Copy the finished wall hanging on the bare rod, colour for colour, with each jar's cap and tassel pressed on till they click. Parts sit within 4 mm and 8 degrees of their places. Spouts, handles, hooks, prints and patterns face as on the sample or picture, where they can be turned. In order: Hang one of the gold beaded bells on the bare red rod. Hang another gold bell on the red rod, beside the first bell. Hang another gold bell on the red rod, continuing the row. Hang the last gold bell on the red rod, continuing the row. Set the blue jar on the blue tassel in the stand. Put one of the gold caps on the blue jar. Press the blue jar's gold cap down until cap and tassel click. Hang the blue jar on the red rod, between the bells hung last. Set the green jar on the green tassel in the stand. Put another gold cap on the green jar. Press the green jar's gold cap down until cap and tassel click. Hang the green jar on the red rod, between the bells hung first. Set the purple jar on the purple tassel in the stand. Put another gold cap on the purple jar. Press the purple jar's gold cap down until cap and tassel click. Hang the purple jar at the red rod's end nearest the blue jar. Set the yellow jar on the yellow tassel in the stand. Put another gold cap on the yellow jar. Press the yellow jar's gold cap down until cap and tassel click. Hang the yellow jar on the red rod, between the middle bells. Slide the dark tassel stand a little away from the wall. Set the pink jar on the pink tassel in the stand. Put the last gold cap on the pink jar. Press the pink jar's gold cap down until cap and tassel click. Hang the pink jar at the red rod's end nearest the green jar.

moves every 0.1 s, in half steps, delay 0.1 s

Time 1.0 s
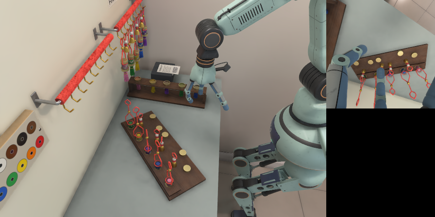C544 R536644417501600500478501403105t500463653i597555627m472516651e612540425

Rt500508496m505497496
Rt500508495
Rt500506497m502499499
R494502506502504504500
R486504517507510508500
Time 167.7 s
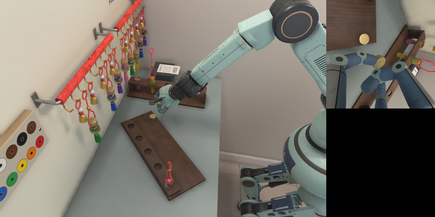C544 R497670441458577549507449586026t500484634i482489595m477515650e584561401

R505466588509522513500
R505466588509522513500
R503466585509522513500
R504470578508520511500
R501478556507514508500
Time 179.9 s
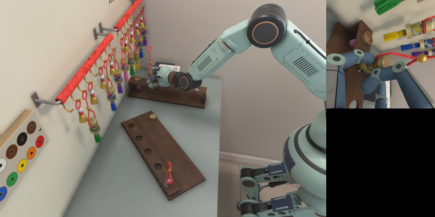C544 R486662482433534566541443571027t500479636i482489595m482513648e578573418

R497420490500498500500
R493440474500496500500
R488460457498492501500
R479478432498486501500
R475488411498482501500
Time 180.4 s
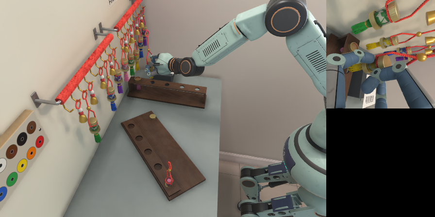C544 R485644476431534564539443573027t500479636i482489595m481513648e586562413

R471492400498480501500
R470492398498478501500
R470492398498478501500
R471494397498478501500
R471494400498480501500
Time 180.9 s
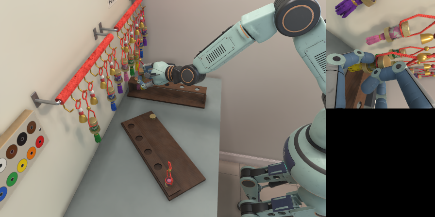C544 R477641449420534549525444579027t500479636i482489595m481513648e587558404

R471492400498480501500
R471492400498478501500
R470492398499478503500
R469492401499480503500
R470494398498478501500
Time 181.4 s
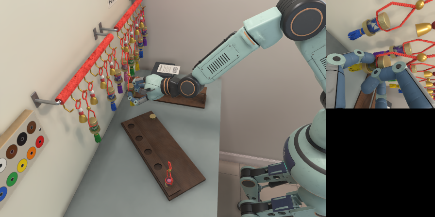C544 R468640421412534532510446583027t500479636i482489595m481513648e586558397

R472494403498478501500
R474494410498480501500
R480496434498486501500
R488496457498490501500
R495498482
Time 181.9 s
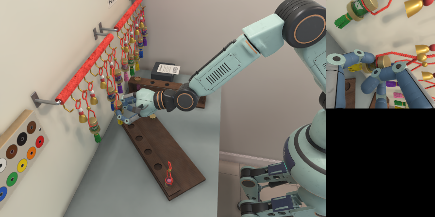C544 R461638396407533516496447585027t500479636i482489595m481513648e584559390

R499498494500498500500
hold
hold
R486500503499504498500
R470502507496508497500
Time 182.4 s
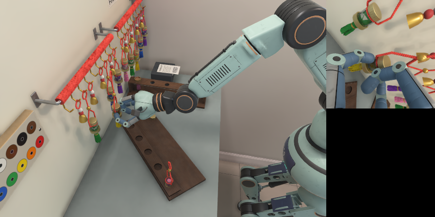C544 R460638393407533514494447585027t500479636i482489595m481513648e584559390

R456506508496510497500
R455508509496510497500
R463514507496508497500
R477518503
R488520502
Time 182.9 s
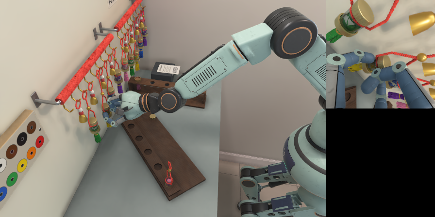C544 R450640395409536520500450586027t500479636i482489595m481513648e578566389

R496520502
hold
R500504500
hold
hold
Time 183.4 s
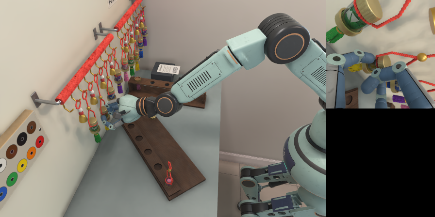C544 R448643396409536521500450587027t500479636i482489595m482513648e575569389

Rt500497502m495502500
Rt500494502m495500499
Rt500493501m495499499
Rt500496500m495500499
Rt500501500m497501500
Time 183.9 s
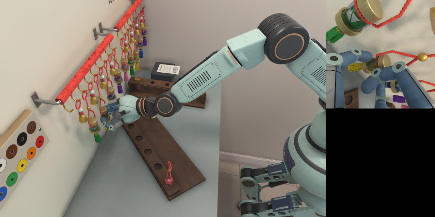C544 R448644396409536521500450587033t500473637i482489595m477513647e575569389

Rm499502500
Rm500501500
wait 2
R516498500
R532496501
R553496505
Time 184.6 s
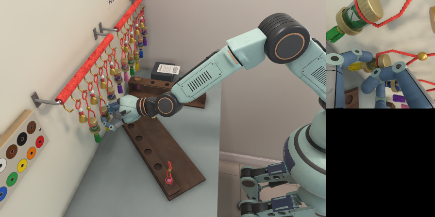C544 R450644396409536521500450587033t500475637i482489595m475514647e576568389

R564502517
R561510542499502498500
R551518565501504497500
R547524582501504497500
R544528590499504498500
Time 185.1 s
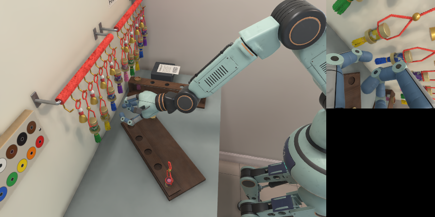C544 R465645404410537522500450587033t500475637i482489595m475514647e583560393

R545528592499504498500
R545526592501504497500
R544526590500504496500
R545528592
R546528593501504497500
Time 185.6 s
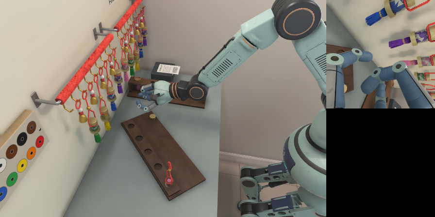C544 R477652429411539524502450587033t500475637i482489595m475514647e586559403

R546528593501506497500
R544526590
R544528590499504498500
R545528592498504496500
R544526590501504497500
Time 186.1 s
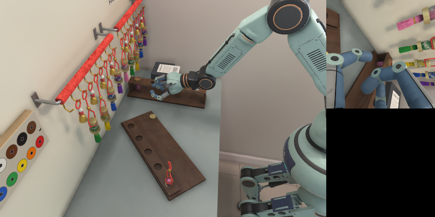C544 R490660454413541527504451587033t500475637i482489595m475514647e587561415

R543524588501504497500
R539524579501504497500
R530518559499504498500
R519512540
R508504519
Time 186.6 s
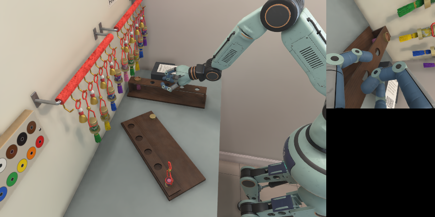C544 R501667476415543530506451587033t500475637i482489595m475514647e589566427

hold
hold
Rt500493501m495503500
Rt500491503
Rt500491502m495503500
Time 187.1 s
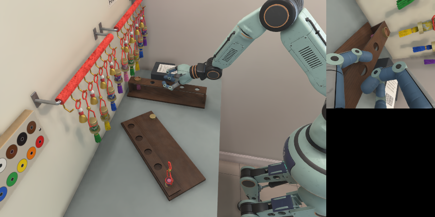C544 R502667478415543530506451587035t500474637i482489595m475515647e589566428

Rt500491501m494503500
Rt500492501m494503500
Rm494503500
Rt500497500m494504500
Rm495503500
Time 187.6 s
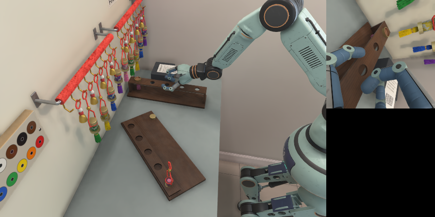C544 R502667478415543530506451587051t500460640i482489595m466519647e589566428

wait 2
Rt500500499
hold
R500502500t500499500
R494508501502500499500t500500501
R488514502504500498500t500500501
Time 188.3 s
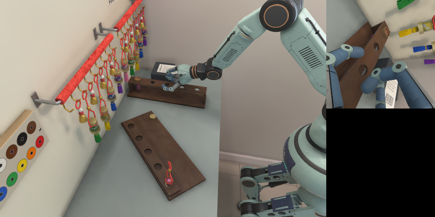C544 R502668478415543530506451587055t500458639i482489595m461522647e589566428

R485520501504498498500t500501500
R485522501504498500500
R489520501
R493516499
hold
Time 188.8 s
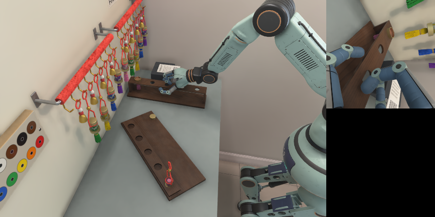C544 R498673479415543531505448585055t500459640i482489595m461522647e586571430

hold
R500500500
hold
Rt500503500m509495500
Rt500508499
hold
Rt500505499m506497500
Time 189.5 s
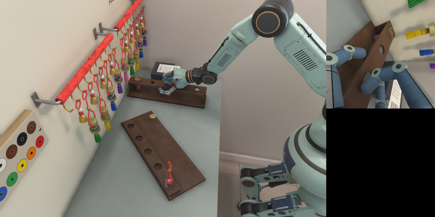C544 R498673479415543531505448585047t500464639i482489595m467519647e585572430

R500500500t500502498m509495498
Rt500500498m512493497
Rt500499498m512492496
Rm512491496
Rt500502498
hold
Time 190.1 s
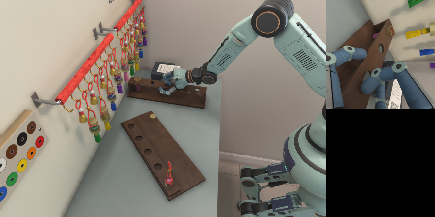C544 R498673479415543531505448586045t500463637i482489595m471516647e585572430

hold
R505500497
R511500496
R517500498
R519498497
R520498496
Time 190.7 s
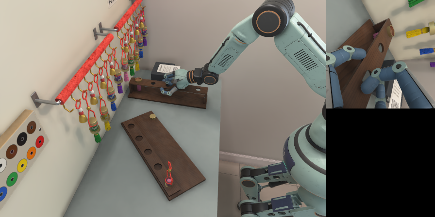C544 R500673478415542531505449586044t500463637i482489595m471516647e586571430

R519498497
R519500497
R519500497
R516498496
R514498497
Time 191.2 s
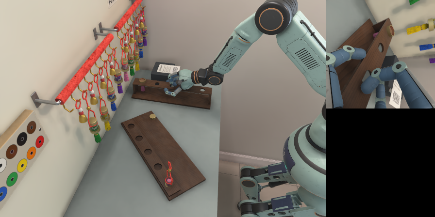C544 R505673477415542531505449586044t500463637i482489595m471516647e587569430

R510500497
hold
hold
hold
Rt500491504m491505500
Rt500487504m491506500
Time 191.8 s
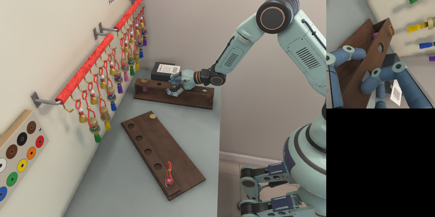C544 R507673476415542531505449586044t500463637i482489595m471516647e588569430

Rt500484504m491506500
Rt500496502m493505500
Rt500503501m497501500
Rt500507500m500499500
Rt500505499m501499500
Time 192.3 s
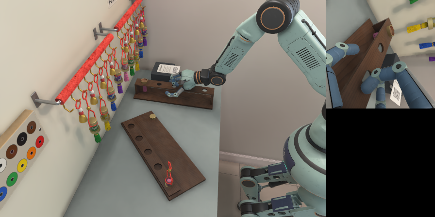C544 R507673476415543531505448585061t500451642i482489595m461523647e588569430

hold
Rt500502499m501500500
Rt500502499
Rt500501499
hold
R500496500
R500484500
R500470500
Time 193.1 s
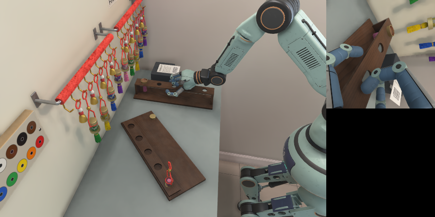C544 R507673476415543531505448585055t500457640i482489595m462522647e588568430

R501460493
R502460478500498500500
R503474460500496500500
R506492440500494500500
R507506417502492499500
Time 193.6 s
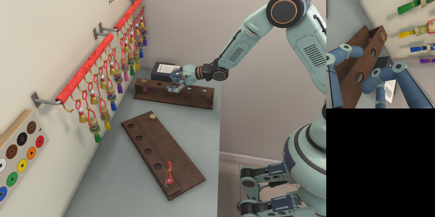C544 R507664472414543529504448586055t500457640i482489595m462522647e592561425

R510514397503490501500
R511516391501490502500
R511516394500490500500
R511518394500490500500
R511518391500490500500
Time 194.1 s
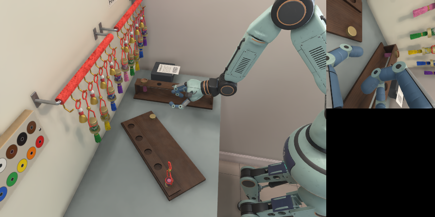C544 R510667445412542523497447585055t500457640i482489595m462522647e590559415

R510518392503490501500
R510518392503490501500
R510518392500488500500
R511516391500488500500
R511516394501490502500
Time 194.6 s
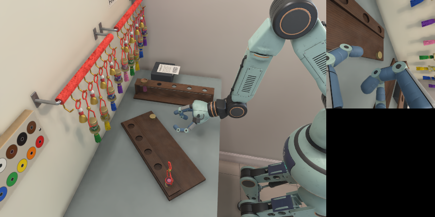C544 R513672415410541515489446583055t500457640i482489595m462522647e585560403

R511518391503490501500
R509518391502490499500
R510516392500490500500
R511518394500490500500
R511518391501490502500
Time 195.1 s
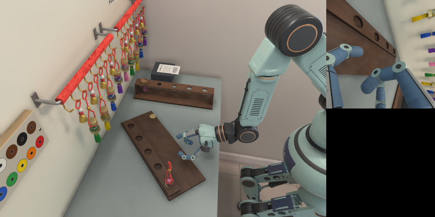C544 R516676385409541508482445581055t500457640i482489595m462522647e580564386

R511516394503490501500
R509514404502490499500
R507512425500492500500
R505508454
R500502479500498500500
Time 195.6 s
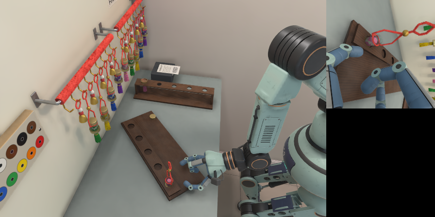C544 R519681359409540501475443579055t500457640i482489595m462522647e579569369

hold
R500500500
hold
Rt500505499m508495500
Rt500518497m509495500
Rm509495500
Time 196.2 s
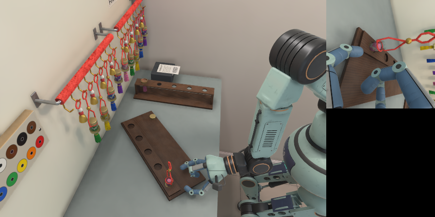C544 R519681356409540500475443578054t500458639i482489595m464521647e579569367

Rt500512498m508495500
hold
hold
hold
Rt500500501
